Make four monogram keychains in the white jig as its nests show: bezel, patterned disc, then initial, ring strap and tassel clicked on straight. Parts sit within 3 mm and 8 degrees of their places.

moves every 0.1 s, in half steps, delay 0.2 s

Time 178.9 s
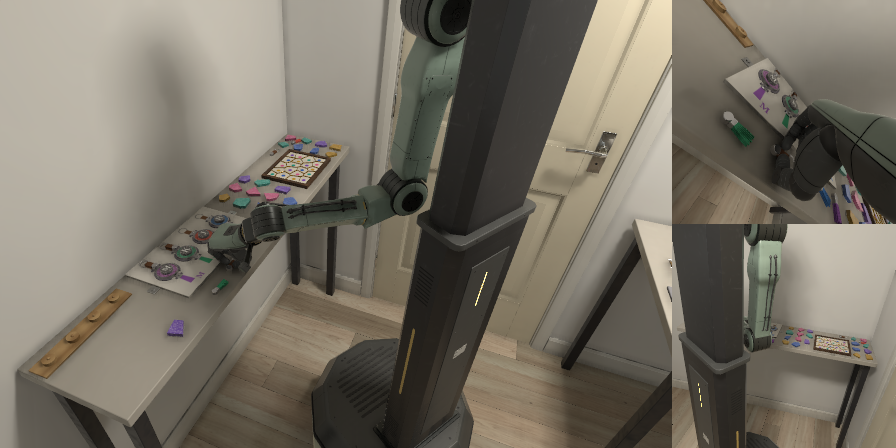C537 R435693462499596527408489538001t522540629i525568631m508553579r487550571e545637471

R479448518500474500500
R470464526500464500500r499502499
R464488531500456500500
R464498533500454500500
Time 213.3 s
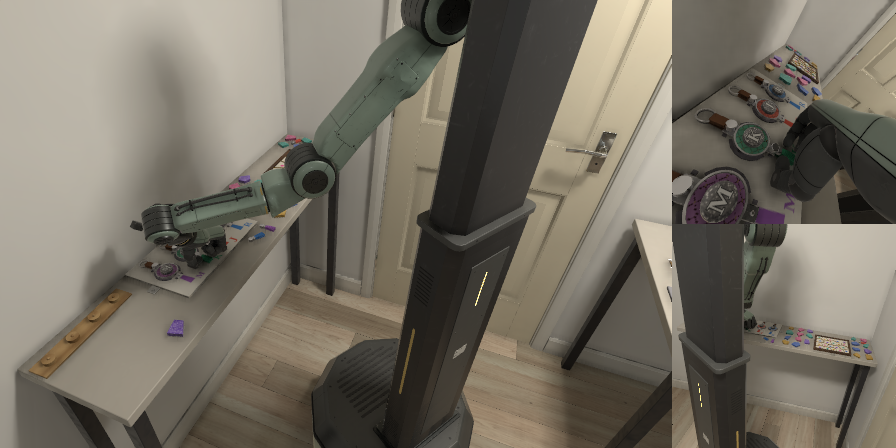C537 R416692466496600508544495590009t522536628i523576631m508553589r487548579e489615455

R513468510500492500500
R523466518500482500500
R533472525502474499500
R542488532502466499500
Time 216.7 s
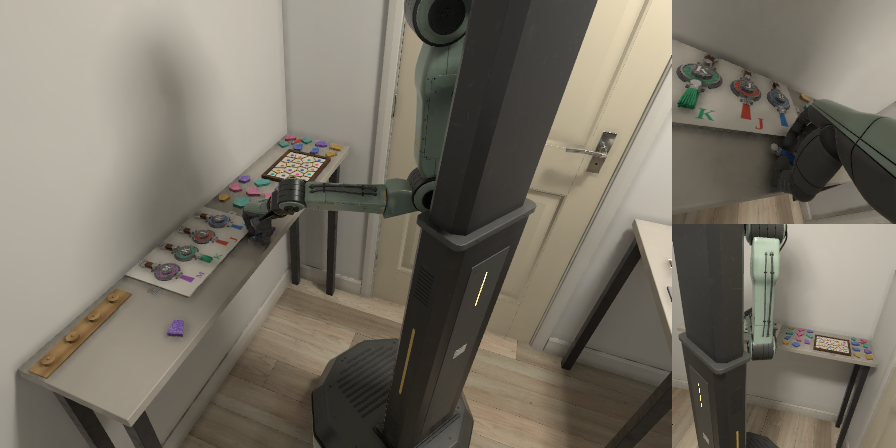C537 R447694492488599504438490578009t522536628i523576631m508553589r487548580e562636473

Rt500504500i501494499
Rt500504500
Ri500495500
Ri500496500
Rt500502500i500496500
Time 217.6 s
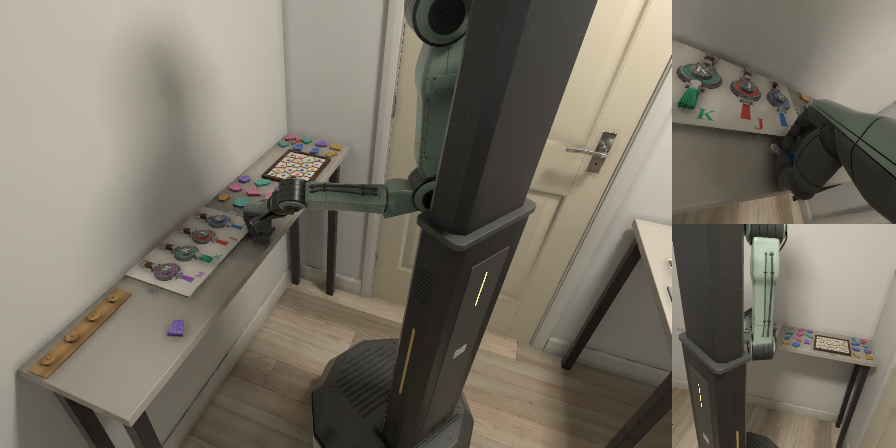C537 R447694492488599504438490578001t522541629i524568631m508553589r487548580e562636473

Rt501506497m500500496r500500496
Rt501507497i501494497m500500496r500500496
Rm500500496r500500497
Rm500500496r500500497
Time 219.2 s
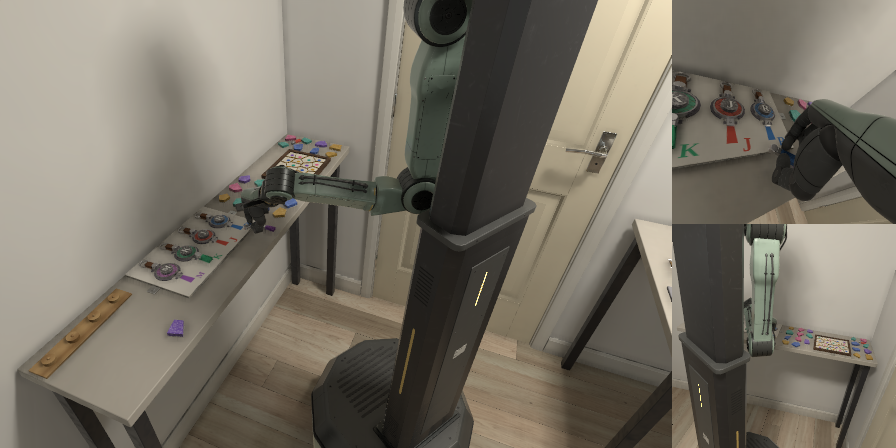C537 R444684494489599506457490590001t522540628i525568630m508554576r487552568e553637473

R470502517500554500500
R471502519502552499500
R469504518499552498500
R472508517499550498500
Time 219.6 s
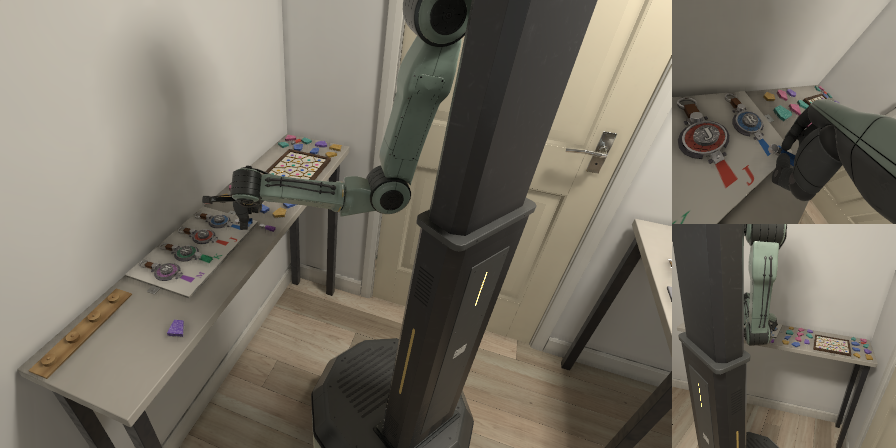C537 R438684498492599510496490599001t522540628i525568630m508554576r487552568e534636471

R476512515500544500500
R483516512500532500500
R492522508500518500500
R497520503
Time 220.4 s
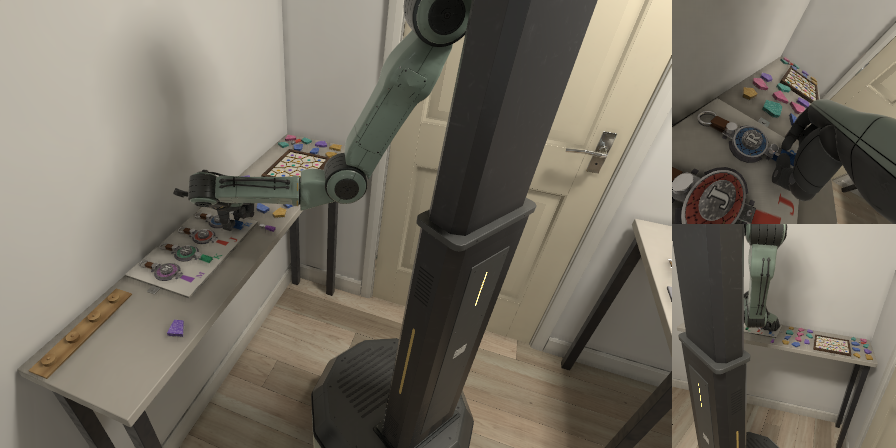C537 R431689503498599513541490591001t522540628i525568630m508554576r487552568e509628470

R500500500
hold
hold
R500504500499504498500
R500506500501506497500
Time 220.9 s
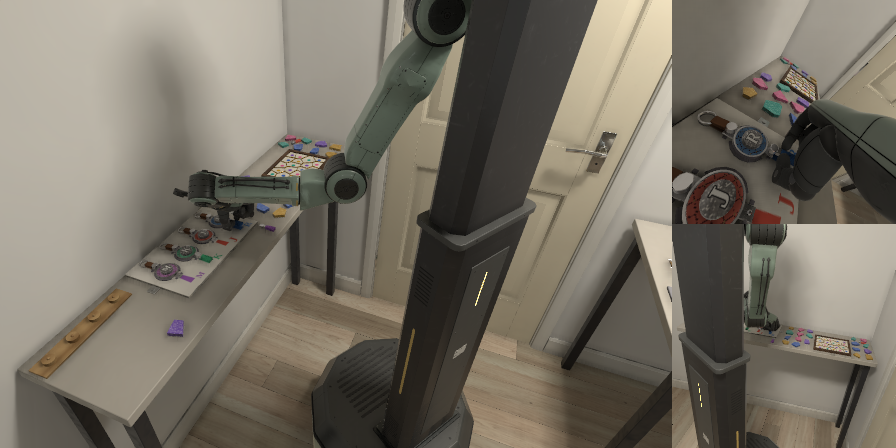C537 R431689503498599512541490591001t522540628i525568630m508554576r487552568e509628470

R497508499502506499500
R497508499t501505498i501495498
R500506500t500502499i500498499
Rt500499500i500501500
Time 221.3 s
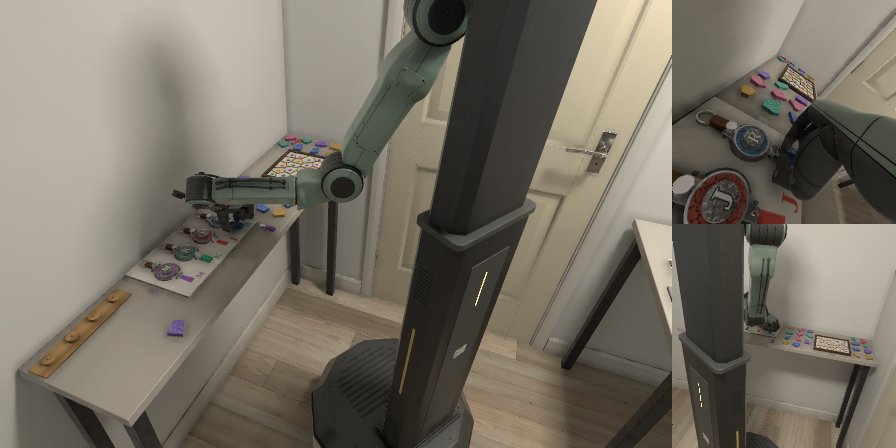C537 R431691503499599513544489589001t522541628i525568630m508554576r487552568e507627470

hold
Rt500498500i500502500
Rt500498500
Rt500496500i499504500m500500501r500500501
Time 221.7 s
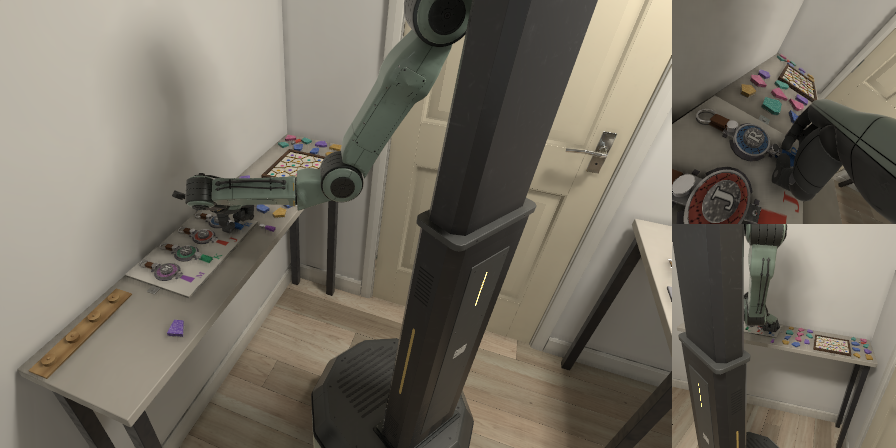C537 R431692503499599513544489589002t522540628i525569630m508554576r487552568e507627470

Rt500496500i499507500m500499506r500498505
Rt500498501m500498509r500497508
Rm500498509r500497508
Rm500500507r500499506
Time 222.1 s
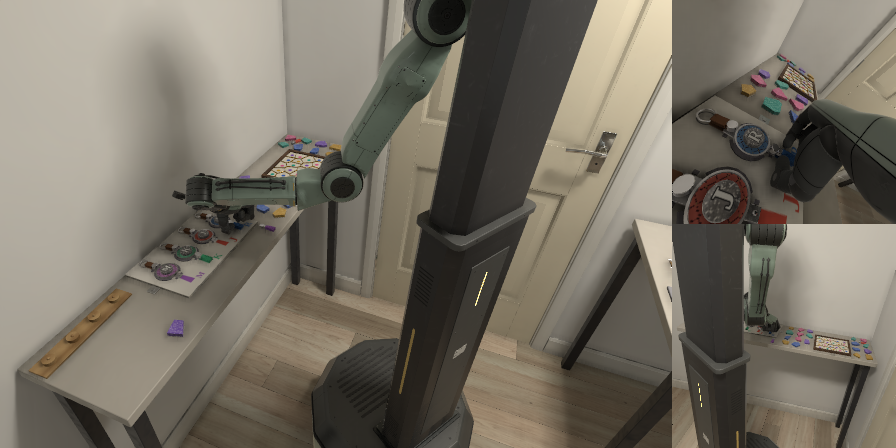C537 R431692503499599513544489589009t522536628i524574630m508553580r487550571e507627470

Rr500500504
hold
Rm499500501
Rr500500501
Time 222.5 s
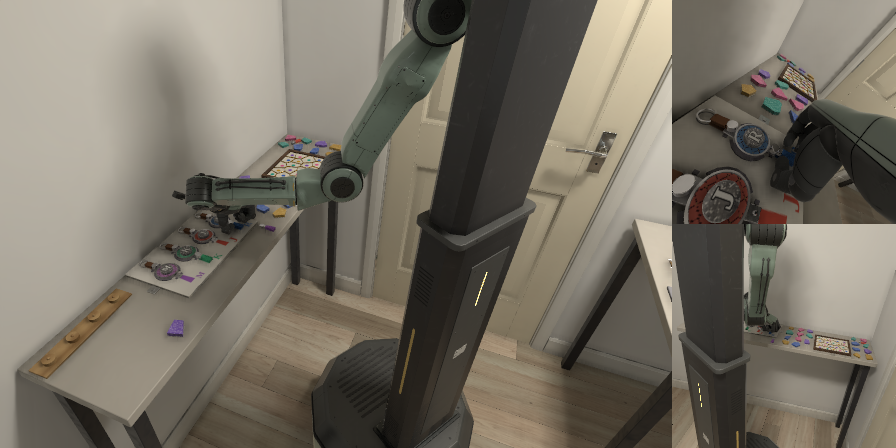C537 R431692503499599513544489589009t522536629i523576630m508552588r487548578e507627470

R500498500m500500501
R500486500
R502474499500496500500
R504472500497482499500
R510478502497466499500
R512484503499454498500
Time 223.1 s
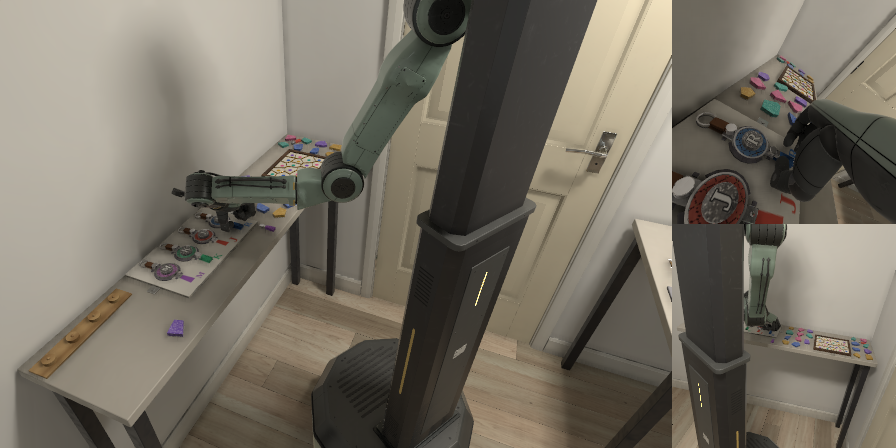C537 R431689503499599513543489590009t522536629i524577630m508553589r487548580e508628470

R512488503500450500500
R512494503500448500500
R512498503499446498500
R512498501499446498500
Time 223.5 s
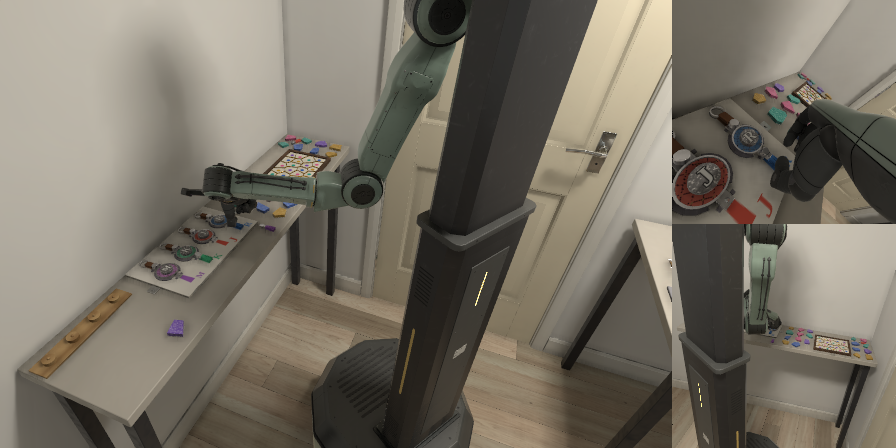C537 R433685503496599511513490599009t522536629i524577630m508553589r487548580e521633471

R512500501500448500500
R512500503500448500500
R512500503500446500500
R511502504500446500500
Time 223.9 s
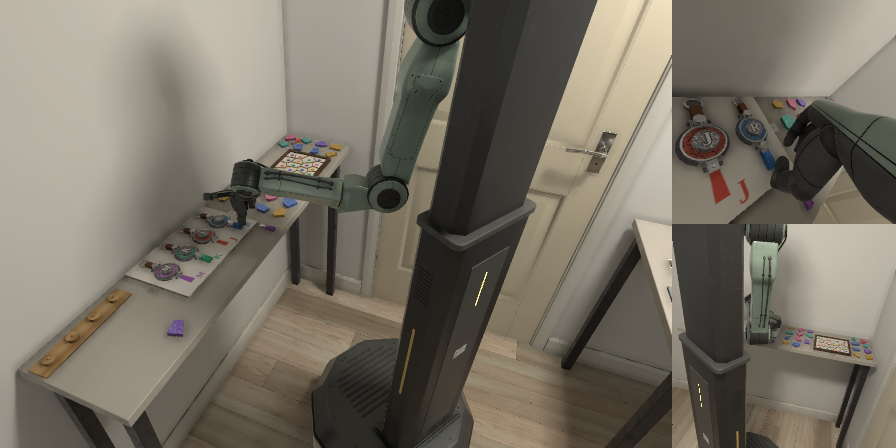C537 R435684504494599508477491597009t522536629i524577630m508553589r487548580e537636472

R511504504499448498500
R512504503499448498500
R512504503500448500500
R511504504500452500500
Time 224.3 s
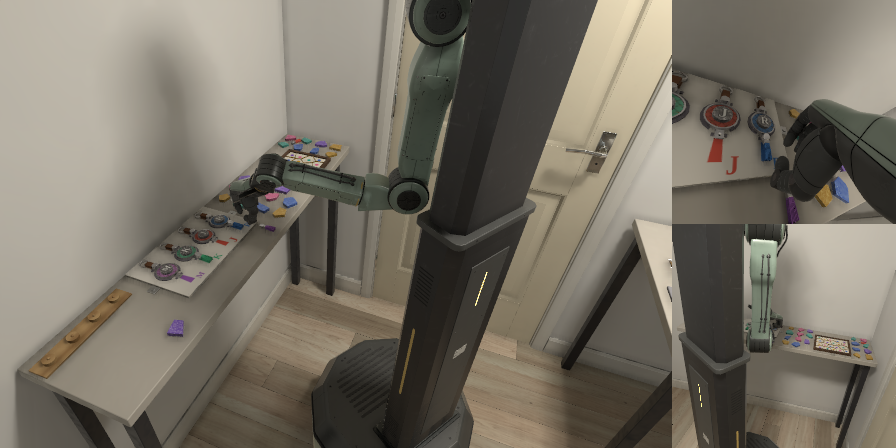C537 R438684504493600505436492577009t522536629i524577630m508553589r487548580e550637473

R510502502502454499500
R510502502502454499500
R510502502499454498500
R510502502499452498500
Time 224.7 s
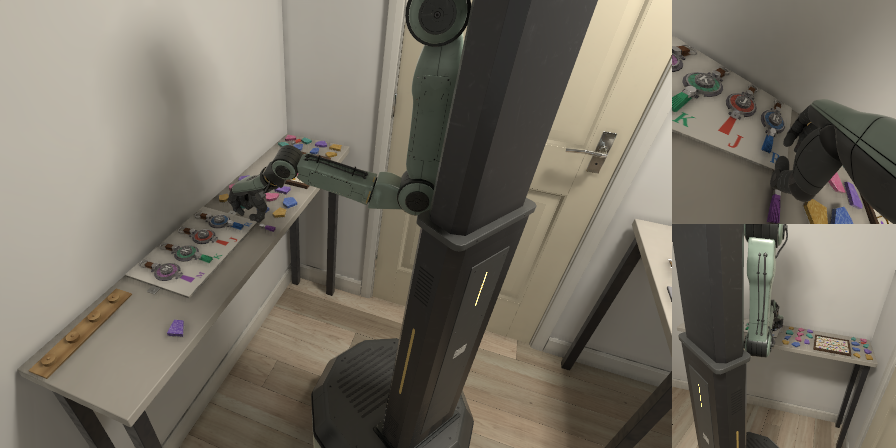C537 R440685505492600503412492548009t522536629i524577630m508553589r487548580e556637471

R511502504502452499500
R511504504502452499500
R510504502502450499500
R510502502502446499500
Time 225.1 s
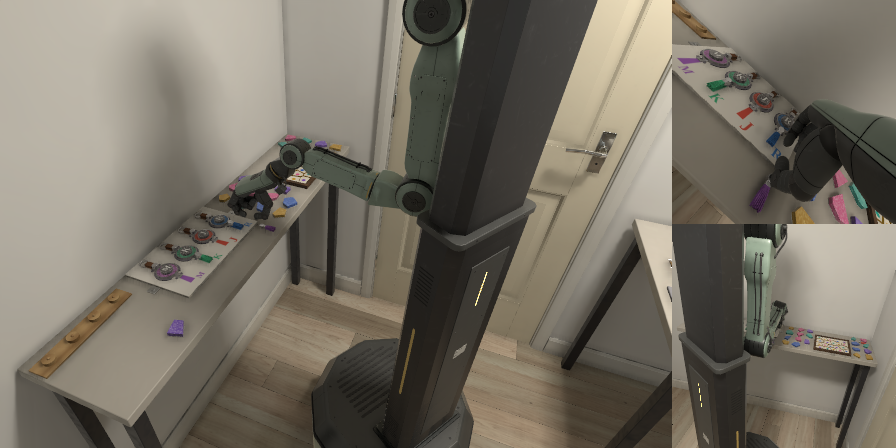C537 R442685505492600501401492514009t522536629i524577630m508553589r487548580e555637470

R510502502501446497500
R511502504501446497500
R511502504502446499500
R510502502502446499500
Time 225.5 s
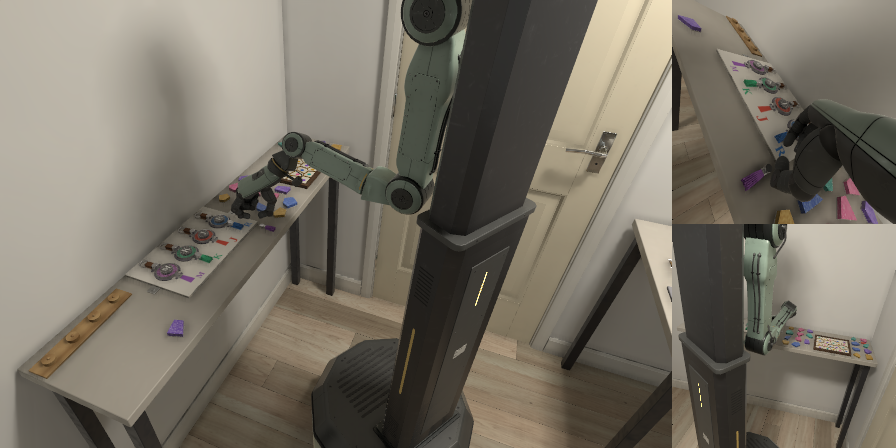C537 R444686505493600499404493475009t522536629i524577630m508553589r487548580e549637473

R512502501501446497500
R512502503501446497500
R511504504501446497500
R510504502502448499500
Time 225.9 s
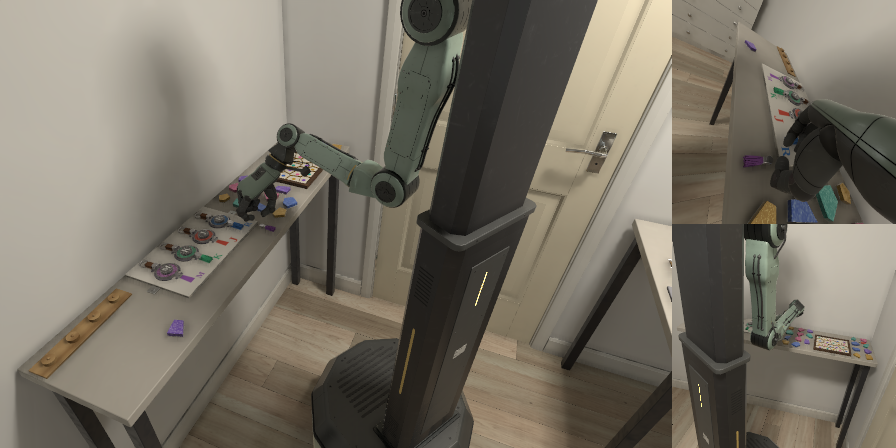C537 R446686506493600498419493442009t522536629i524577630m508553589r487548580e540636479

R510502502502454499500
R509502500501460497500
R504502500499472498500
R503500501500482500500
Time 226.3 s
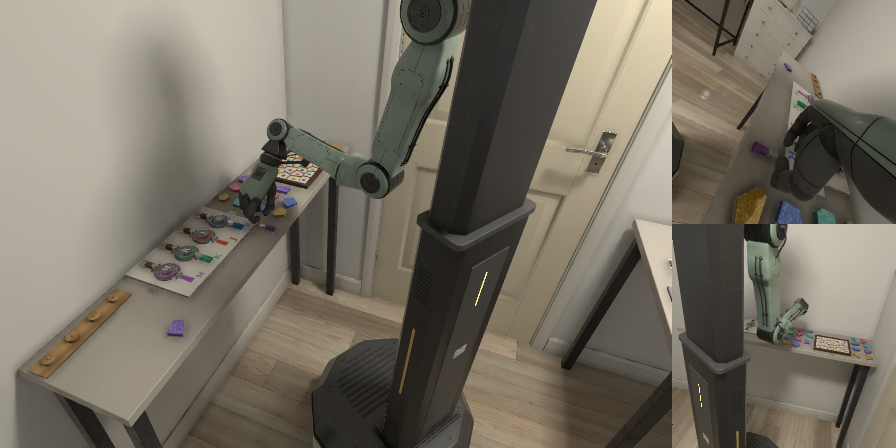C537 R449687507494600497451494413009t522536629i524577630m508553589r487548580e532634486

hold
hold
hold
hold
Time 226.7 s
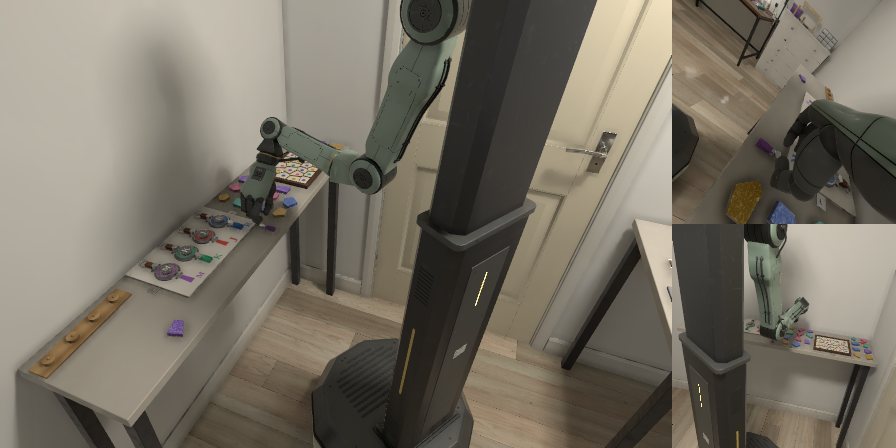C537 R450687507494600496465495406009t522536629i524577630m508553589r487548580e528633489

hold
R502506495
R505512491500502500500
R505522487500504500500
R506528484500504500500
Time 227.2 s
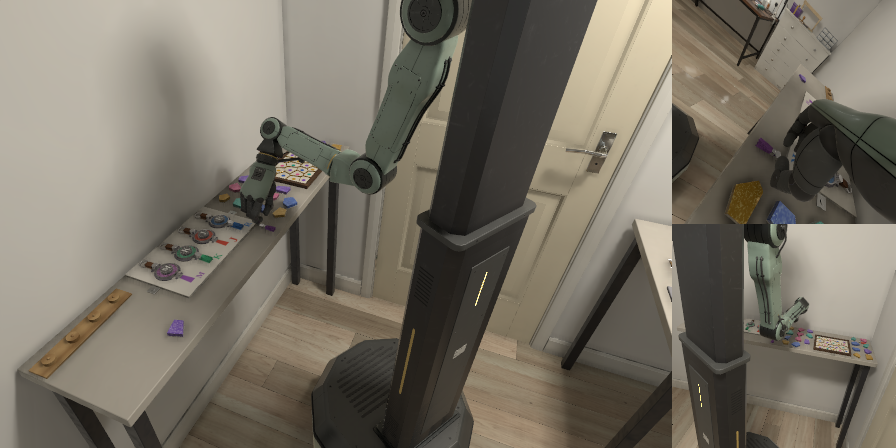C537 R450688506495600496465495407009t522536629i524577630m508553589r487548580e528633488

R504528489
R501520497
R500508500500500500500
R500502500
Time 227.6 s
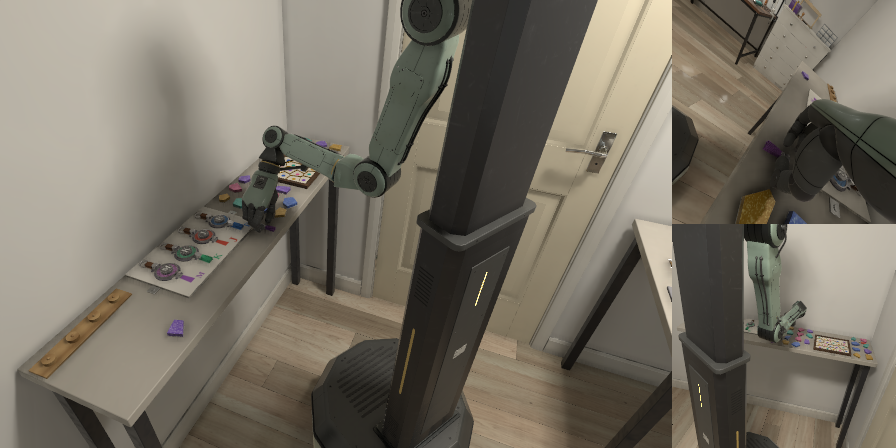C537 R451693504495600496463495407009t522536629i524577630m508553589r487548580e531634486

Rt500501500i500498500
Rt500505500i500495500
hold
Ri501495500
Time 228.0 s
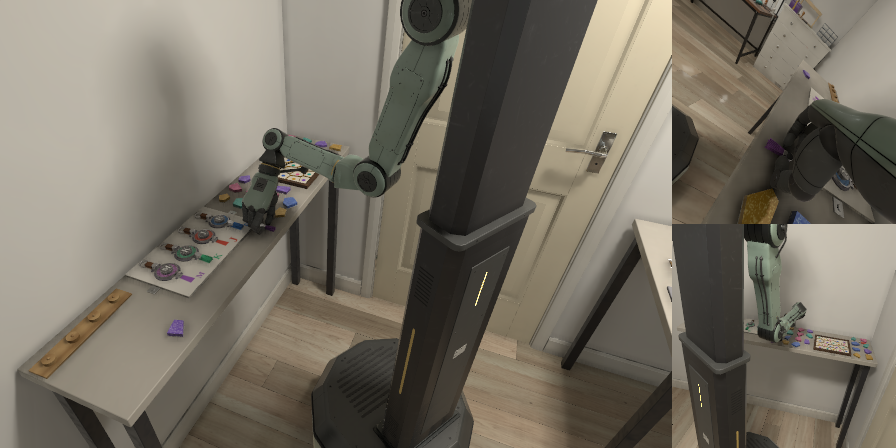C537 R451694504495600496463495407008t522537629i524576631m508553589r487548580e530634486

Ri501495500
Rt500501500i501495500
Rt500503500i500495500
Rt500500499i500499499
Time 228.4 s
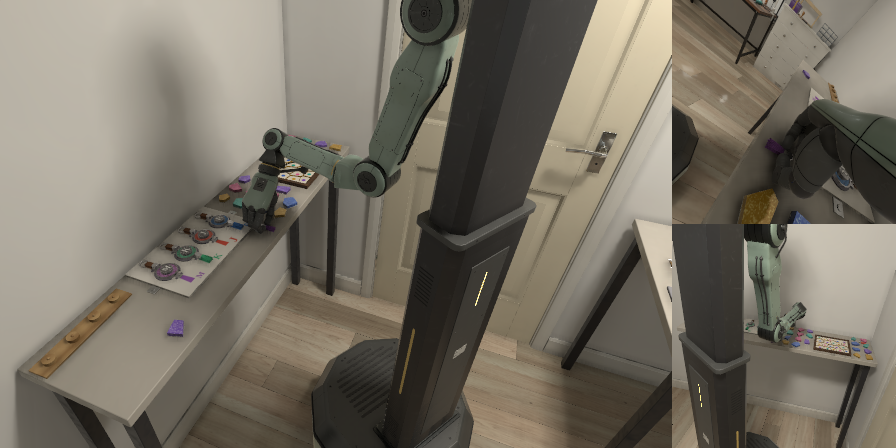C537 R451694504495600496463495407001t522541629i525569631m508553589r487548580e530634486

Rt500503498i500498498m500500498r500500498
Rt501505497i501496497m500499496r500500496
Rt501506497i501495497
Rt501506497i501494497m500500496r500500496
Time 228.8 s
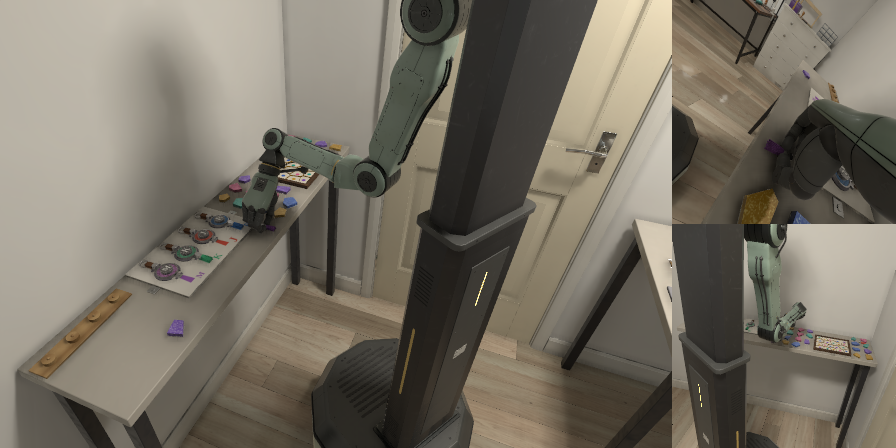C537 R451694504495600496463495407000t522541629i525568630m508553588r487549579e530634486

Rm500500496r500500497
Rm500500496r500500497
Rm500500496r500501497
Rm500500496r500501497
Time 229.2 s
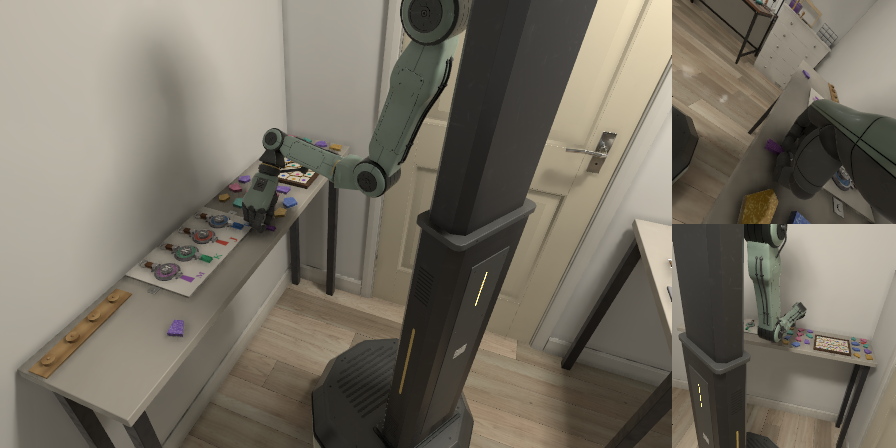C537 R451694504495600496463495407000t522542628i525567630m508552583r487549574e530634486

hold
R500498500m500501497r500501497
R500486500
R499472498
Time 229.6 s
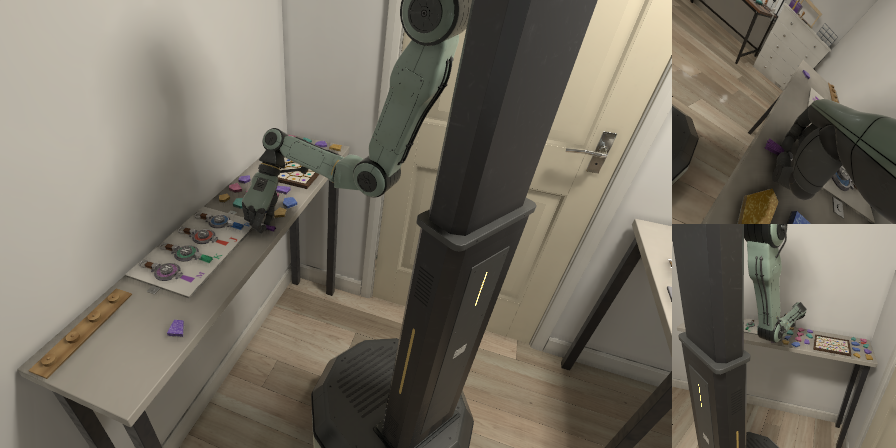C537 R451694504495600496463495407000t522542628i525567630m508552579r487550570e530634486

R491456489m500501498r499501498
R477446473
R458462449500502500500
R440486428
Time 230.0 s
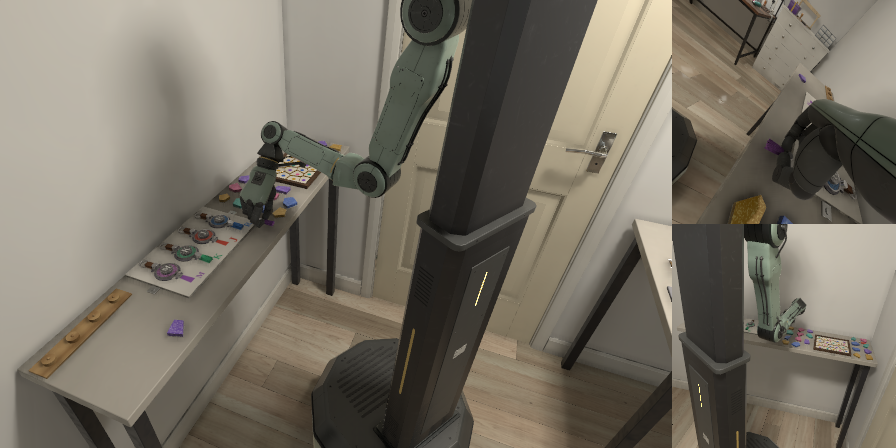C537 R450687502495600497463495407000t522542628i525567630m508554576r486551568e530634486

R433498416
R432502414498502501500
R433504416
R431502417
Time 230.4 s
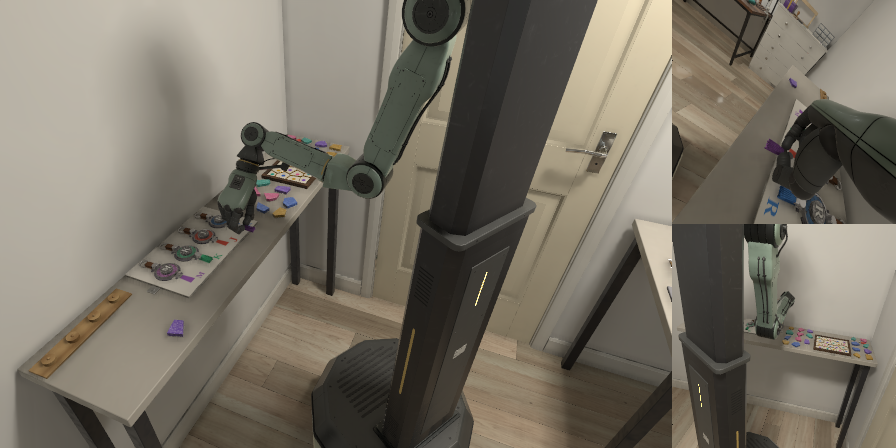C537 R437683486495600497462496408000t522542628i525567630m508554575r486551567e526633484

R433502416499502503500
R432504414
R430504415499502503500
R433504418498502501500
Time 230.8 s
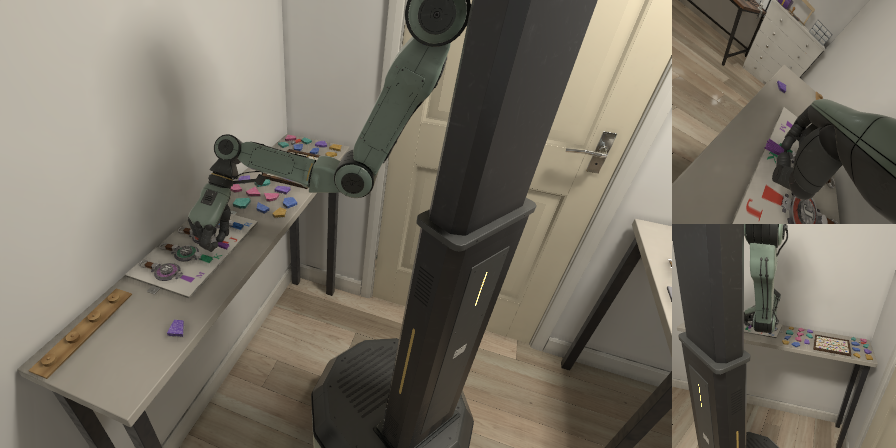C537 R422684468495600497460495408000t522542628i525567630m508554575r486551567e517631481

R441508425498502501500
R451516438
R471524465
R488526488
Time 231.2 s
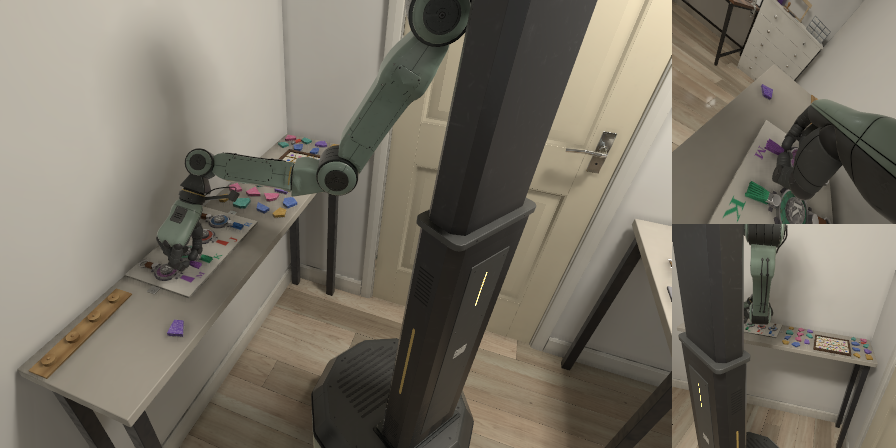C537 R410685452496600497460495409000t522542628i525567630m508554575r486551567e505627477

R497516499
hold
R503502501501502502500
R500502500
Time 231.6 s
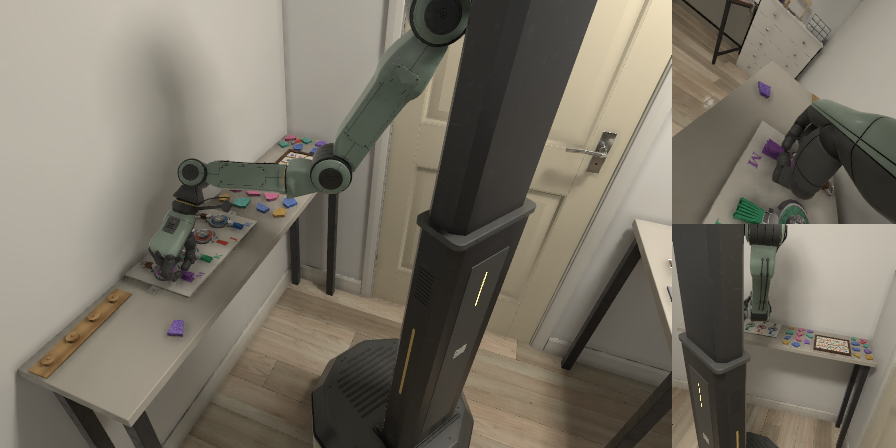C537 R406689447495600496459495409000t522542628i525567630m508554575r486551567e501625475

R500500500500500500500
hold
hold
R500500500
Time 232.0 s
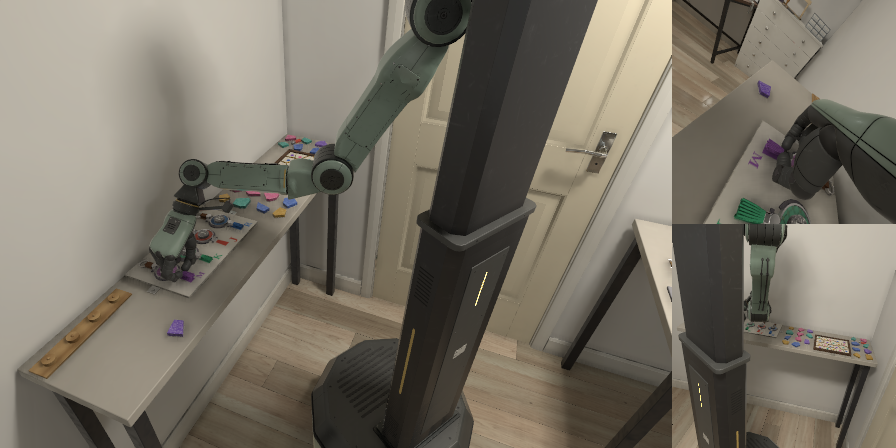C537 R406690447495600497459495409000t522542628i525567630m508554575r486551567e502625475

hold
R497504499500502500500
R496506500
R498508501500502500500
R500508500t500504499i501495498
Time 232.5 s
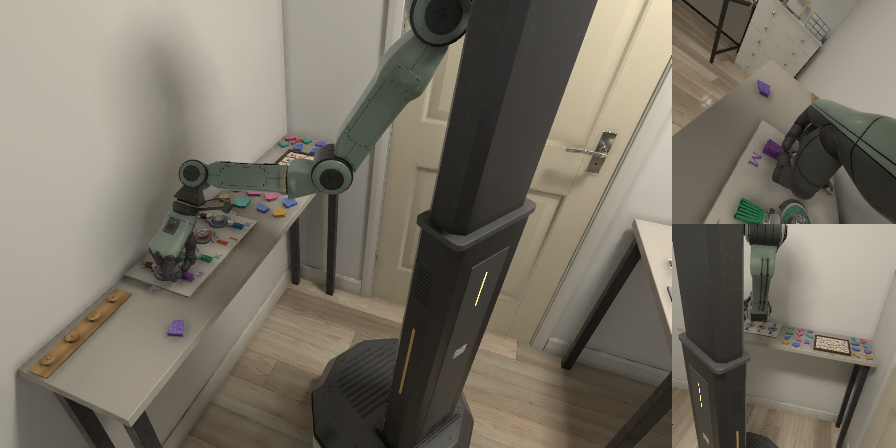C537 R405690447495600497458495409000t522542628i525567630m508554575r486551567e502625475

Rt500501499i500498499
Rt500499500i500501500
hold
Rt500499500i500501500
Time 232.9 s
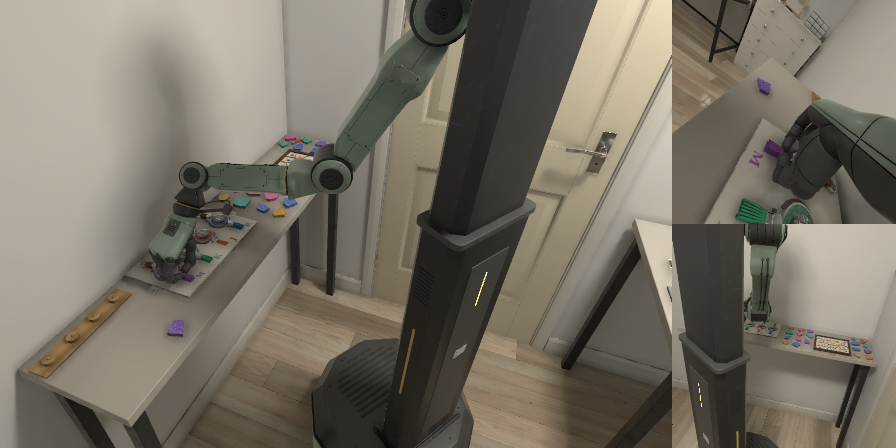C537 R405691447495600497457495410000t522541628i525567630m508554575r486551567e501625475

Rt500499500i500501500
Rt500497500i499503500
Rt500494500i499507500m500499504r500499504
Rt500496500m500498508r500499506
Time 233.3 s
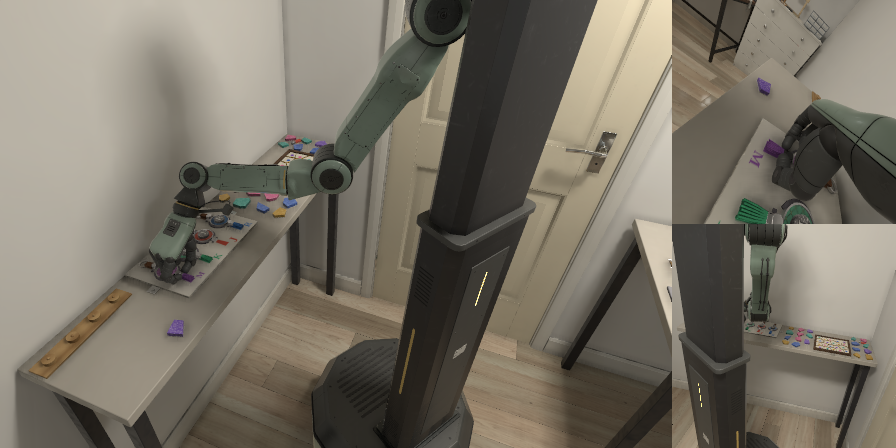C537 R405691447495600497457495410002t522540628i524569630m508554575r486551567e502625475

Rm500498509r501499506
Rt500501500m500499508r501499507
Ri500501500m500501506r500499506
Rr500499505
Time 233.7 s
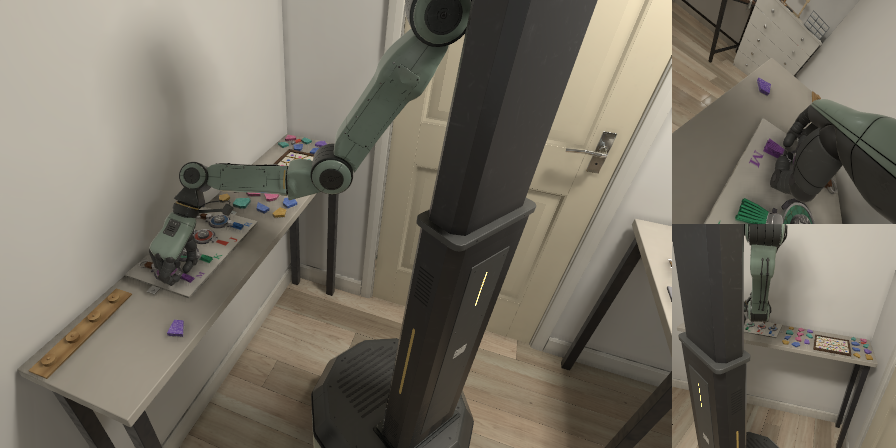C537 R405691447495600497457495410009t522536628i524576630m508552584r486550573e502625475

Rm499501502
hold
R500498500t500499500i500501500m500500501
R500488500
R502474504
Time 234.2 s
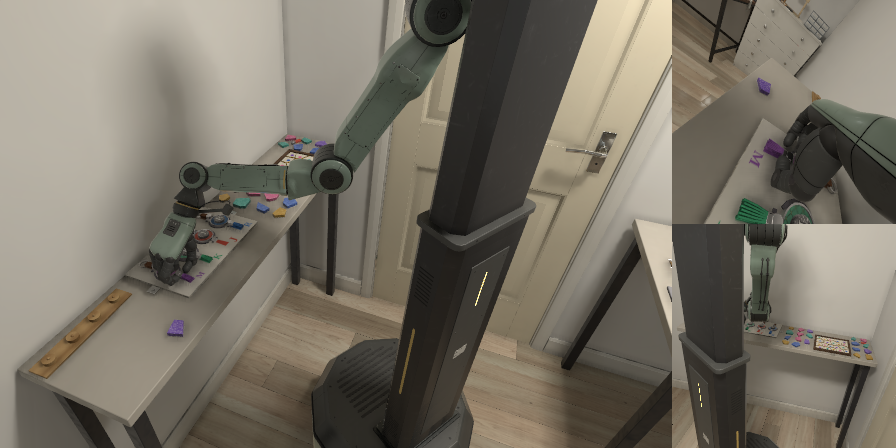C537 R405691447495600497457495410009t522537628i524576630m508553589r487549579e502625475

R509462525500504500500
R515458550500510500500
R525474576501516502500
R530494594503520501500
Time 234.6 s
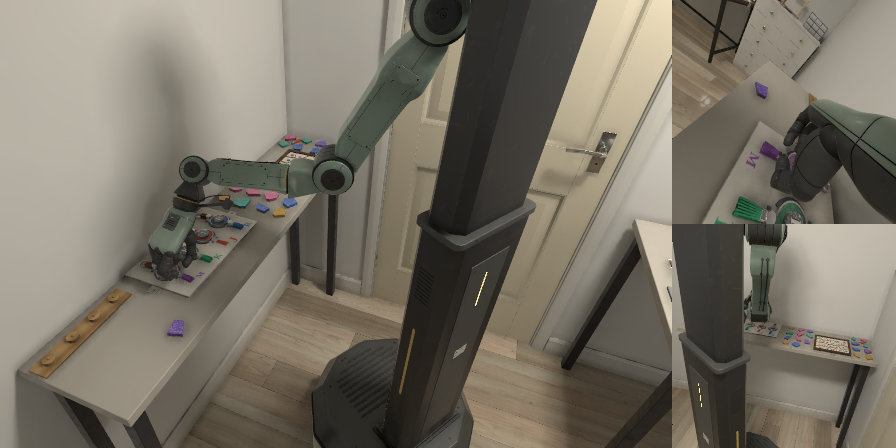C537 R406686449494600497456495410010t522536628i524577631m508553589r487549579e503626475

R534504603502520499500
R532504604502520499500
R532504604503520501500
R533504606503520501500
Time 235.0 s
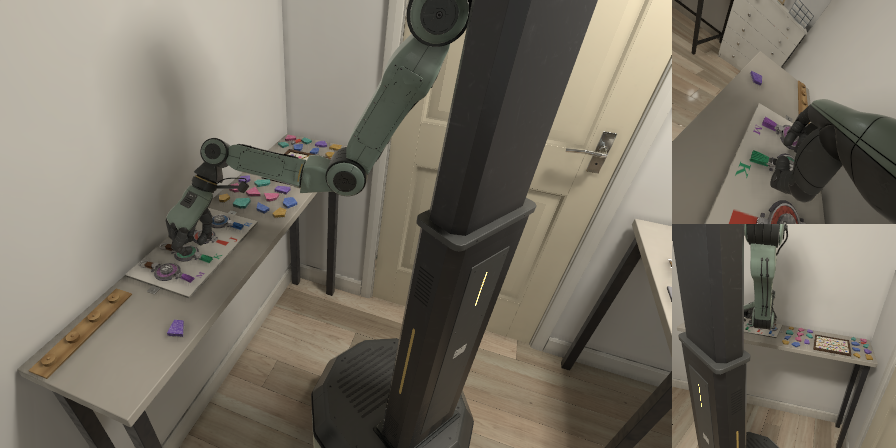C537 R411683465493600498446495416010t522536628i524577631m508553589r487549579e512629480

R533502606503522501500
R532502604503522501500
R531502605504520498500
R531504605504520498500
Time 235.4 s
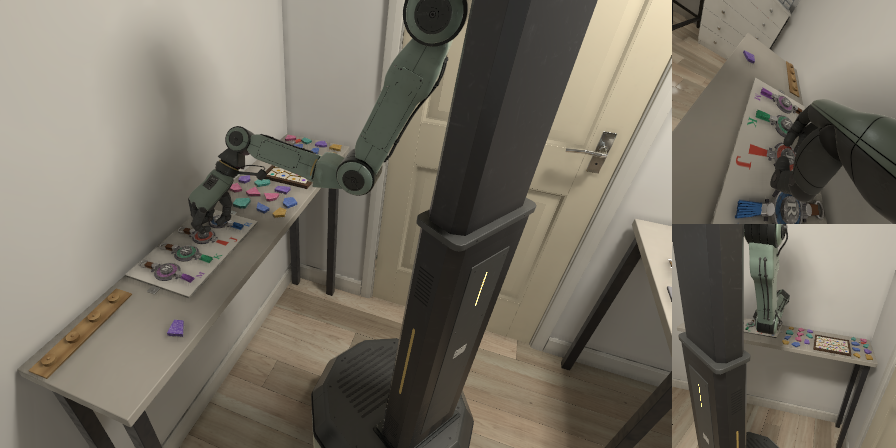C537 R419683491492600500432495427010t522536628i524577631m508553589r487549579e520632485

R532504604504520500500
R534504603504520500500
R532502604503522501500
R531502605503522501500
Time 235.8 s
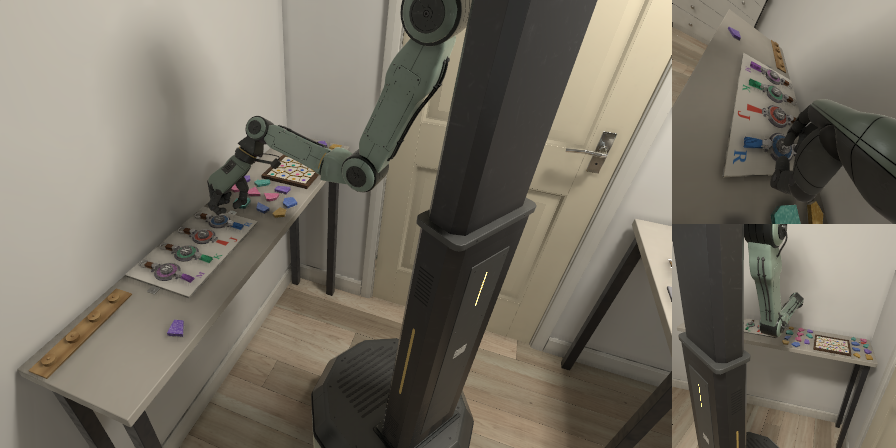C537 R425684514492600503422496438010t522536628i524577631m508553589r487549579e523632489

R531502605504520498500
R530502603504520498500
R530500603504522500500
R532502604504522500500
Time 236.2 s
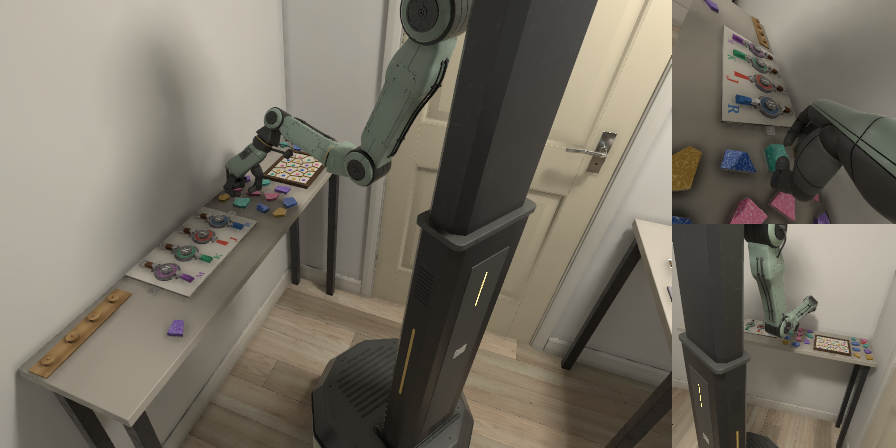C537 R433685537492600506413496451010t522536628i524577631m508553589r487549579e525631496

R532502604504520500500
R532502604504520498500
R532500602504520498500
R531502600504520500500
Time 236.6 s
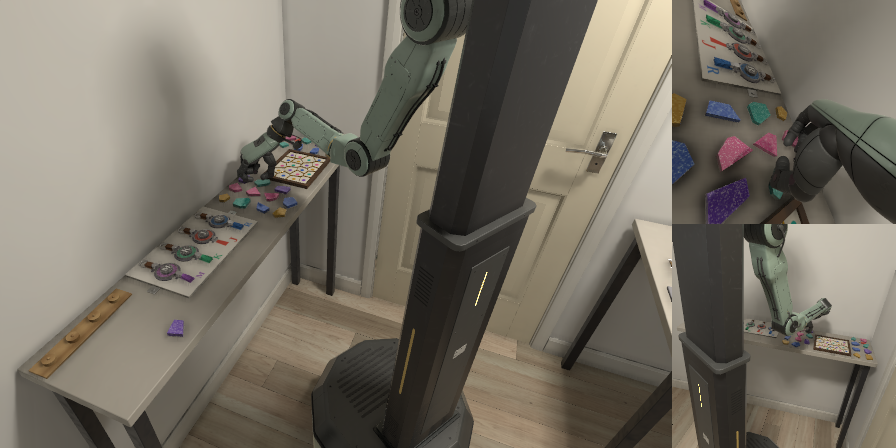C537 R439685558493599509407496464010t522536628i524577631m508553589r487549579e525629504

R528502593504520500500
R524500579502516499500
R518500556502512499500
R512500536502508499500
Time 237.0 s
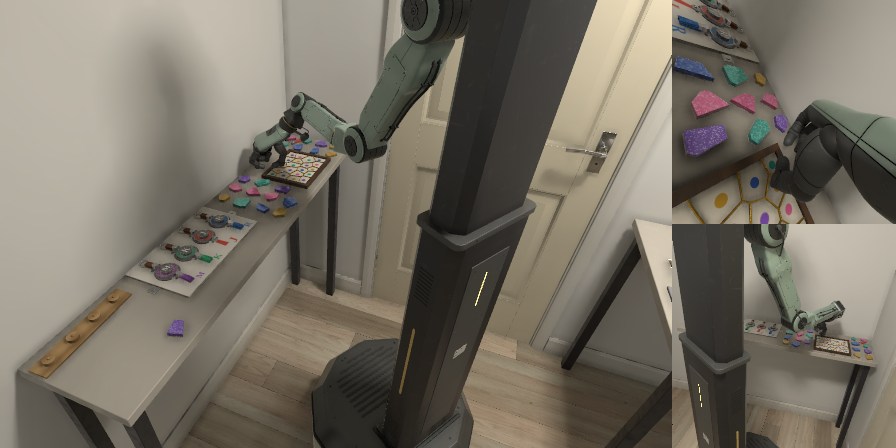C537 R446686582494599512402497480010t522536628i524577631m508553589r487549579e524624514

R505500515502504499500
R500498504
hold
hold
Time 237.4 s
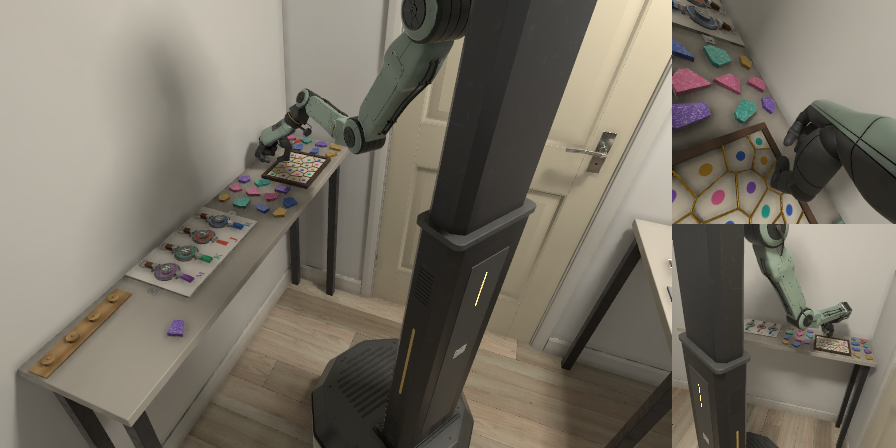C537 R449686591496599512401497486010t522536628i524577631m508553589r487549579e523622519

hold
hold
hold
R500498500e501514497
Re501524497
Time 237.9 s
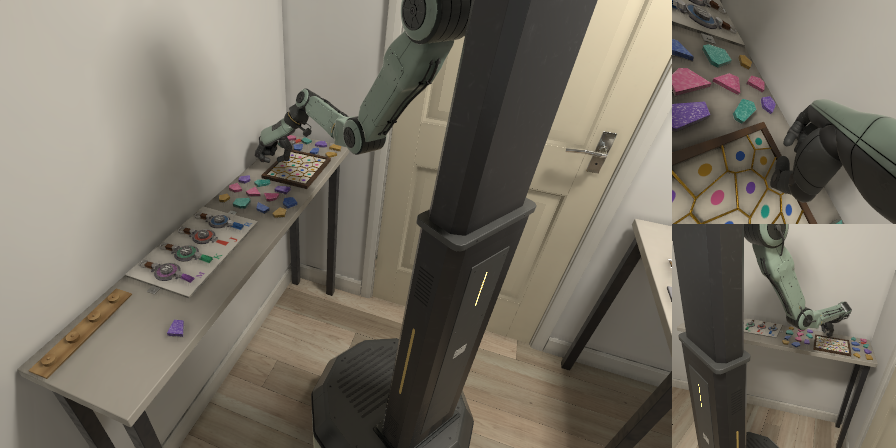C537 R449685591496599513401497486010t522536628i524577631m508553589r487549579e523622519

Re501528497
Re500528500
Re500530500
Re500534500
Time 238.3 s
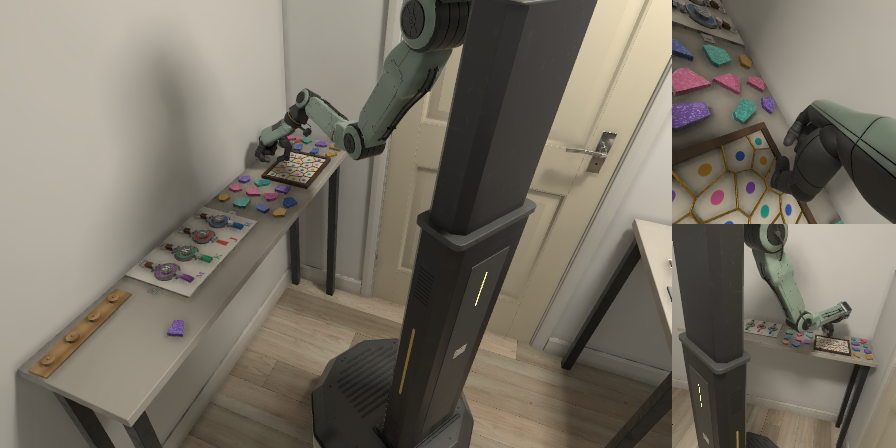C537 R449685591496599513401497486010t522536628i524577631m508553589r487549579e524626519

R500498500e498538501
Re499540503
Re497540503
Re497540503
